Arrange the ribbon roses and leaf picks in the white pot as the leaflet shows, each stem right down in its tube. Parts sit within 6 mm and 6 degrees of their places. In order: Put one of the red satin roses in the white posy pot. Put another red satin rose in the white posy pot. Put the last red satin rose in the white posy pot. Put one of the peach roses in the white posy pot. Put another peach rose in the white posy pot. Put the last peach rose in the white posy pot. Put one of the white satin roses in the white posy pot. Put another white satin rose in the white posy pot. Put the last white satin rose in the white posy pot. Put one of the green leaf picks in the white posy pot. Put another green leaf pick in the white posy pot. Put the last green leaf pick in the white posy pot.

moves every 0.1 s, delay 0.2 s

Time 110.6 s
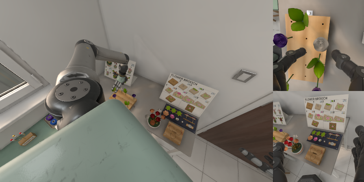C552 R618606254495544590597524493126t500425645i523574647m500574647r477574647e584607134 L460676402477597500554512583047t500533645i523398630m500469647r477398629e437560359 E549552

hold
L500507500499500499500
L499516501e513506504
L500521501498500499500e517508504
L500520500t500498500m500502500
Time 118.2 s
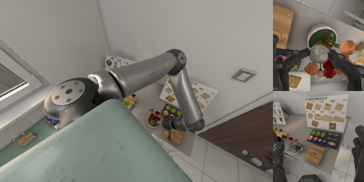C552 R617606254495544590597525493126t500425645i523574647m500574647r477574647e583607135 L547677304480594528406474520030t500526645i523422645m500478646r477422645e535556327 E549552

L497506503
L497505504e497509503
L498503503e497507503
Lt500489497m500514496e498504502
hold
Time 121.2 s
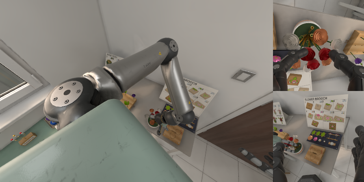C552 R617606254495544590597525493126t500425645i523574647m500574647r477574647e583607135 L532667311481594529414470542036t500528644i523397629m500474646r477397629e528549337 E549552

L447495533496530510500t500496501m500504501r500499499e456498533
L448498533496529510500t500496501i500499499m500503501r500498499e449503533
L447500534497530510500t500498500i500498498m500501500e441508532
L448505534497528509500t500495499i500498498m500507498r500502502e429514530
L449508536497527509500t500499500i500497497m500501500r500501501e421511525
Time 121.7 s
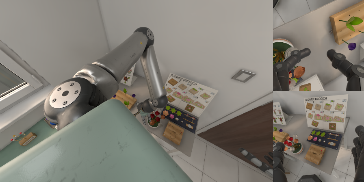C552 R618607254495544590597525493126t500425645i523574647m500574647r477574647e583607135 L504665329481593533455462581029t500524645i523400632m500478647r477397628e506546353 E549552

L455514533498523508500t500497499i500497497m500503499e422514515
L463518528499518506500t500500501i500497498m500498501e426519506
L474519520500512504500e442520502
L486516513500506502500i500496497m500499501e464516498
L494510506i500498498e481510499
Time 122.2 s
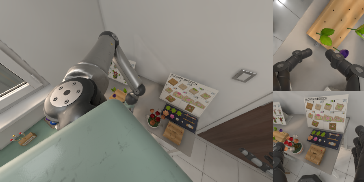C552 R618606254495544590597524493126t500425645i523574647m500574647r477574647e584607134 L481672346483592536498463593024t500522645i523400632m500480646r477397629e466553364 E549552

Lt500500499
Li500499499
hold
hold
hold
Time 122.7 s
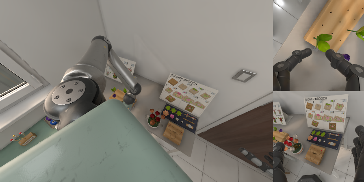C552 R618606254495544590597525493126t500425645i523574647m500574647r477574647e583607135 L478675349483592536501463593025t500522645i523399631m500480647r477397629e455558363 E549552

L499500499
L500500498
hold
hold
hold
L498507502500501500500i500499499m500501500e493507499
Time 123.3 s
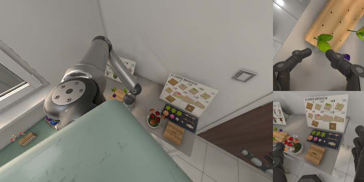C552 R618606254495544590597525493126t500425645i523574647m500574647r477574647e583607135 L479676348483592536501463593025t500522644i523398630m500480647r477397629e456558363 E549552

L497514505t500497501m500503500e489514496
L496518507501501500500t500498499m500505498e487516497
L497519507t500500501m500501500e487516497
L497516505t500497500m500503500e488513497
L497512504t500496501m500503501
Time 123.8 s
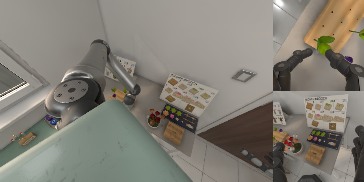C552 R618606254495544590597525493126t500425645i523574647m500574647r477574647e583607135 L478681350483591537502463593021t500521645i523399631m500482646r477397629e452563362 E549552

L498506502t500495500m500504500
L499503500t500495500m500505500e494504499
Lt500494500m500505500e492505498
L499500499t500495500m500505500
L499500500t500495500m500505500e495503499
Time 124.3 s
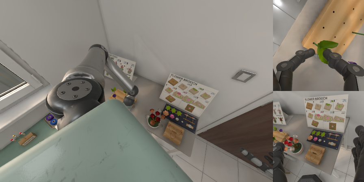C552 R618606254495544590597525493126t500425645i523574647m500574647r477574647e583607135 L477687352483591537503463593012t500517645i523399631m500486646r477397629e448567361 E549552

L499501500t500495500m500505500e493505498
Lt500495500m500505500e495503499
Lt500499500m500502500
Lt500496498i500499499m500507497
Lt500492496i500502502m500513493r500504503
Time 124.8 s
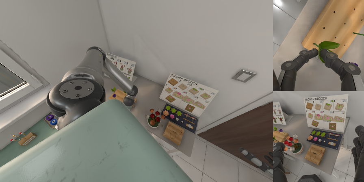C552 R618606254495544590597525493126t500425645i523574647m500574647r477574647e583607135 L477687352483591537503463593000t500510645i523399631m500492647r477397629e445569360 E549552

L500498500t500489494i500506505m500516491r500507506
L499490500t500490495i500507506
L499480499t500490495i500508506m500516492r500506505e486496498
L499471499499502499500r500506505e481490496
L500467500497505499500i500504502r500506505e477484495
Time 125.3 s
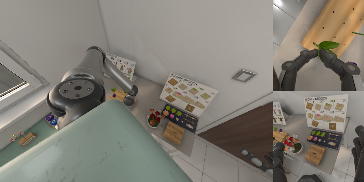C552 R618606254495544590597525493126t500425645i523574647m500574647r477574647e583607135 L477686352483591537503463593000t500509644i523404635m500494646r477403634e444568360 E549552

L508472503492513498500e467481491
L515480505487521496500
L519488507486527493500
L521491507486530491500
L521494507487531489500
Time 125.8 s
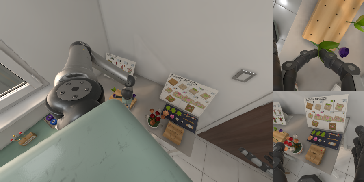C552 R618606254495544590597525493126t500425645i523574647m500574647r477574647e583607135 L481672353492596528519474595000t500509644i523415643m500494646r477411640e428560356 E549552

L520497506488531488500
L519499506490530486500
L518500505491530485500
L517501505493530484500
L518502505494530481500
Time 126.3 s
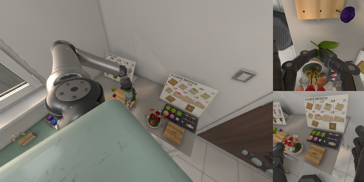C552 R618606254495544590597525493126t500425645i523574647m500574647r477574647e584607135 L493669356521598501565486575000t500509644i523416643m500494646r477412641e416557349 E549552

L517503504496528480500
L517503503497527479500
L518504502498526478500
L519506502499525476500e525509513
L520507501500523474500
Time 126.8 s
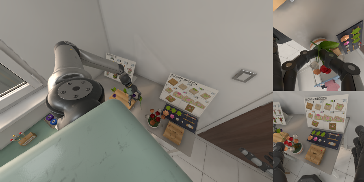C552 R618606254495544590597525493126t500425645i523574647m500574647r477574647e584607135 L503671358545585473587465535000t500509644i523416643m500494646r477412641e419559351 E549552

L521508501501522474500
L521512497502520474500
L521514494502516475500
L515514490502510482500
L509512488501504492500
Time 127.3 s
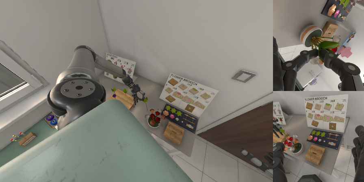C552 R618607254495544590597525493126t500425645i523574647m500574647r477574647e583607134 L515675359562559449569427500000t500509644i523416643m500494646r477412641e435568357 E549552

L504507491
hold
hold
hold
L500501496500499499500
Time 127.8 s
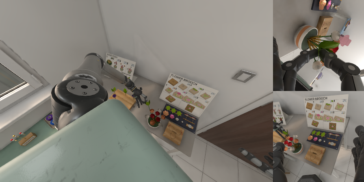C552 R618606254495544590597525493126t500425645i523574647m500574647r477574647e583607135 L520680354566549443555417493000t500509644i523416643m500494646r477412641e441576357 E549552

L501503492
L501505491
L502505493
L502505493
L503506493
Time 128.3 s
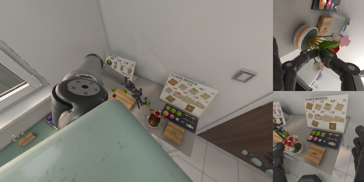C552 R618606254495544590597525493126t500425645i523574647m500574647r477574647e583607135 L520682352567549444555417493000t500509644i523416643m500494646r477412641e441577356 E549552

L504508491
L504509490
L503508491
L503506493
L502506493
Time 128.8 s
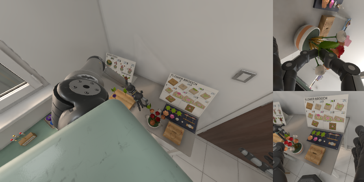C552 R618606254495544590597525493126t500425645i523574647m500574647r477574647e583607135 L522686348567549444555417493000t500509644i523416643m500494646r477412641e442580356 E549552

L501505494
L501503496
hold
hold
hold
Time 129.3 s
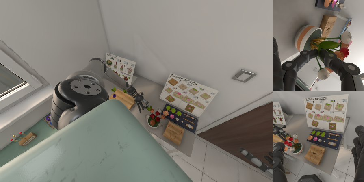C552 R618606254495544590597525493126t500425645i523574647m500574647r477574647e583607135 L524689346567549444555417493000t500509644i523416643m500494646r477412641e444583355 E549552

L500499499
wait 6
L500499499
Lt500491496i500495497m500515493r500499499
Lt500495498i500498499m500507497
Lt500501500i500501500m500501500r500499500
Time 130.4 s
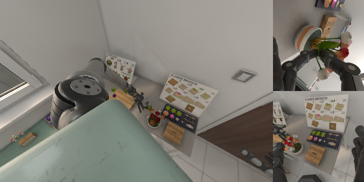C552 R618606254495544590597525493126t500425645i523574647m500574647r477574647e583607135 L524689346567549444555417493000t500509644i523416643m500494646r477412641e444583356 E549552

Li500502501m500499500r500498499
Lt500501500
Li500502502m500499500
Lt500502500i500500501m500498500r500498499
Lt500506500i500495497m500493500r500496497
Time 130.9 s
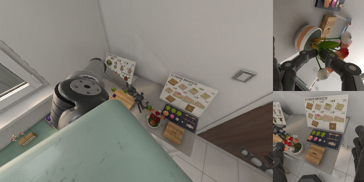C552 R618606254495544590597525493126t500425645i523574647m500574647r477574647e583607135 L524689346567549444555417493001t500511645i523416643m500492647r477412641e444583356 E549552

Lt500509500i500491494m500492500r500494495
Lt500506500i500490494r500489492
Lt500503500i500489492
Li500493494
Li500493494r500496497
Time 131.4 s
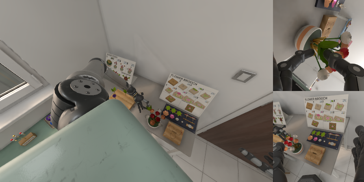C552 R618606254495544590597525493126t500425645i523574647m500574647r477574647e583607135 L524689346567549444555417493016t500518645i523409638m500484647r477407637e444583356 E549552

L496496502i500494495r500496497
L490492507r500496496
L484487512501500502500t500504500i500497497m500496500
L480481517502500505500r500496496
L478477522505501512500i500499499r500496496
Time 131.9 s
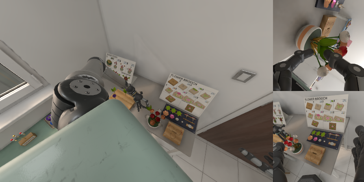C552 R618607254495544590597525493126t500425645i523574647m500574647r477574647e583607135 L521687348567549444555417493017t500518645i523398630m500483647r477401633e442581356 E549552

L475476525509501520500i500496496r500493494e486463505
L475474525512501526500i500496496
L475476523513501530500r500496496
L476476524515501532500i500498498r500499499
L476479524516501532500e512484505
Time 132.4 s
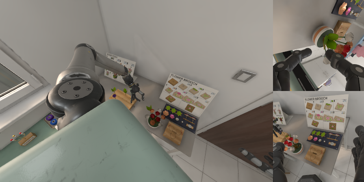C552 R618606254495544590597525493126t500425645i523574647m500574647r477574647e584607134 L508675361546576454579441482025t500522645i523400631m500480647r477397629e434564357 E549552

L477482525517501532500r500497497e522488507
L477485525518501531500r500497498e531488510
L477488527519500531500
L476494529520499530500i500497498r500499499
L476503529521500529500
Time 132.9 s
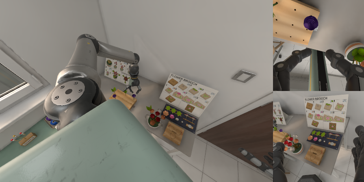C552 R618607254495544590597525493126t500425645i523574647m500574647r477574647e583607135 L494667376495598481596500473025t500522645i523401632m500480647r477398630e441555360 E549552

L477518526520500527500i500497497
L481526520517500521500
L487525511511500513500
L492518505505501506500
L496508501502501502500
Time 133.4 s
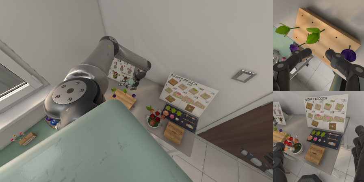C552 R618607254495544590597525493126t500425645i523574647m500574647r477574647e583607134 L481673390453587512585549482025t500522645i523398630m500480647r477397629e464558364 E549552

L499501499
hold
hold
hold
hold
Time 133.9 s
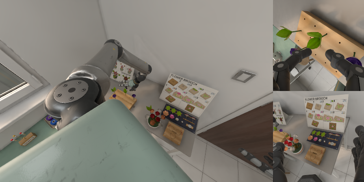C552 R618607254495544590597525493126t500425645i523574647m500574647r477574647e583607134 L480676391450585515583552483025t500522645i523398629m500480647r477397629e469562363 E549552

hold
L500499499
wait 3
L496506501500499500500t500497500m500503500
L492513503499498500500t500498500i500501501m500504499r500501501
L490518503499498500500t500494498i500504503m500510497r500503503
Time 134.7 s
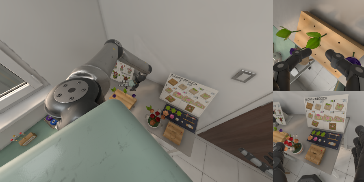C552 R618607254495544590597525493126t500425645i523574647m500574647r477574647e583607134 L480676391450585515583552483025t500522645i523398629m500480647r477397629e469562363 E549552

L491518503499498500500t500498500i500499500m500502500r500500499
L492516502t500496501m500503501r500499499
L493512501500500500500t500497501m500502502
L496506500t500496501m500504501
L498502500t500495500m500505500e499506499
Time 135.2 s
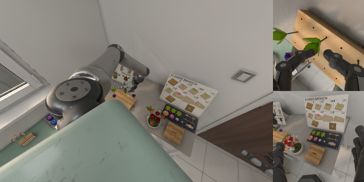C552 R618607254495544590597525493126t500425645i523574647m500574647r477574647e583607134 L476685392449585512584552484015t500518644i523398630m500485646r477400631e471568362 E549552

L499500500t500495500m500506500
L498500499t500494500m500506500
L499500499t500495500m500506500
L499500499t500495500
Lt500497498i500501501m500506497r500499499
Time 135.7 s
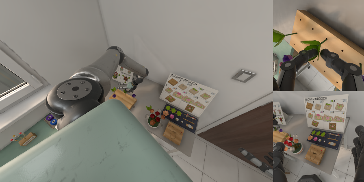C552 R618607254495544590597525493126t500425645i523574647m500574647r477574647e583607134 L475687393449585512584552484002t500512645i523397629m500492647r477399631e470570362 E549552

L499500499t500494497i500504504m500512494r500501501
Lt500491495i500506505m500518491r500504504
Lt500490495i500506505r500507506
L499498499t500489495i500506505r500508506
L500491499i500506505
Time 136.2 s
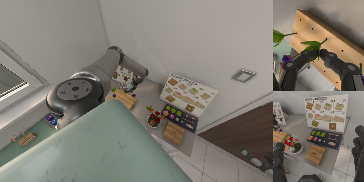C552 R618607254495544590597525493126t500425645i523574647m500574647r477574647e583607134 L475687393449585512584552484000t500510645i523400632m500494647r477401632e470570362 E549552

L500481499i500507505r500506504
L501471499r500506504
L501464497500499500500r500506504
L506457494502494499500i500504502r500505503
L511452491505488498500i500505503e495475503
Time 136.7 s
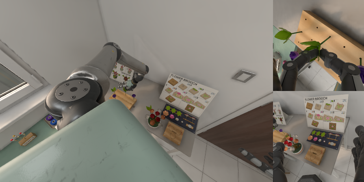C552 R618607254495544590597525493126t500425645i523574647m500574647r477574647e583607134 L475680393449585512584552484000t500509645i523410639m500494647r477410639e467565363 E549552

Re502500501 L522451486508482497500e508466502
L531454480509477497500i500505503r500502501e522459500
L539460475510474497500e534462497
L544467472511471497500e537470495
L545476471511470497500e536481494
